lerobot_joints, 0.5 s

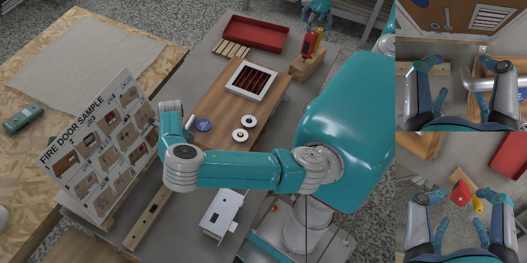R joints 97 101 -84 121 -69 89 -48, 349 -404 270, 0 1 -100, -5 -100 -1, 73, tips 0 -44 123, 43 0 123, 0 43 123, -44 0 123. L joints 90 66 -99 99 -78 62 14, 479 284 109, 2 -10 -99, 85 -53 7, 86, tips 0 50 123, 49 0 123, 0 -49 123, -42 0 124. Torso joints 440. Base. Camera -56 842 1229, 37 -47 -80, -79 -62 -1
{"right_j1.pos": 96.9, "right_j2.pos": 101.5, "right_j3.pos": -83.6, "right_j4.pos": 121.3, "right_j5.pos": -69.5, "right_j6.pos": 88.9, "right_j7.pos": -48.0, "right_grip.pos": 58, "right_thumb_x.pos": 0.0, "right_thumb_y.pos": -43.5, "right_thumb_z.pos": 123.3, "right_index_x.pos": 43.2, "right_index_y.pos": 0.0, "right_index_z.pos": 123.2, "right_middle_x.pos": 0.0, "right_middle_y.pos": 43.2, "right_middle_z.pos": 123.1, "right_ring_x.pos": -43.6, "right_ring_y.pos": 0.0, "right_ring_z.pos": 123.4, "left_j1.pos": 90.1, "left_j2.pos": 66.1, "left_j3.pos": -99.3, "left_j4.pos": 99.5, "left_j5.pos": -77.6, "left_j6.pos": 61.8, "left_j7.pos": 14.3, "left_grip.pos": 68, "left_thumb_x.pos": 0.0, "left_thumb_y.pos": 49.9, "left_thumb_z.pos": 123.4, "left_index_x.pos": 49.1, "left_index_y.pos": 0.0, "left_index_z.pos": 123.2, "left_middle_x.pos": 0.0, "left_middle_y.pos": -49.2, "left_middle_z.pos": 123.5, "left_ring_x.pos": -42.3, "left_ring_y.pos": 0.0, "left_ring_z.pos": 123.7, "t1.pos": 440.3, "forward.pos": 0.0, "left.pos": 0.0, "turn_left.pos": 0.0}

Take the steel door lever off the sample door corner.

{"right_j1.pos": 96.8, "right_j2.pos": 101.6, "right_j3.pos": -83.6, "right_j4.pos": 121.3, "right_j5.pos": -69.5, "right_j6.pos": 88.8, "right_j7.pos": -48.1, "right_grip.pos": 58, "right_thumb_x.pos": 0.0, "right_thumb_y.pos": -43.7, "right_thumb_z.pos": 123.4, "right_index_x.pos": 43.5, "right_index_y.pos": 0.0, "right_index_z.pos": 123.2, "right_middle_x.pos": 0.0, "right_middle_y.pos": 43.5, "right_middle_z.pos": 123.2, "right_ring_x.pos": -43.1, "right_ring_y.pos": 0.0, "right_ring_z.pos": 123.2, "left_j1.pos": 90.0, "left_j2.pos": 66.4, "left_j3.pos": -99.3, "left_j4.pos": 99.8, "left_j5.pos": -77.7, "left_j6.pos": 61.7, "left_j7.pos": 14.4, "left_grip.pos": 69, "left_thumb_x.pos": 0.0, "left_thumb_y.pos": 49.9, "left_thumb_z.pos": 123.5, "left_index_x.pos": 49.7, "left_index_y.pos": 0.0, "left_index_z.pos": 122.5, "left_middle_x.pos": 0.0, "left_middle_y.pos": -49.1, "left_middle_z.pos": 122.8, "left_ring_x.pos": -65.2, "left_ring_y.pos": 0.0, "left_ring_z.pos": 120.4, "t1.pos": 440.3, "forward.pos": 0.0, "left.pos": 0.0, "turn_left.pos": 0.0}
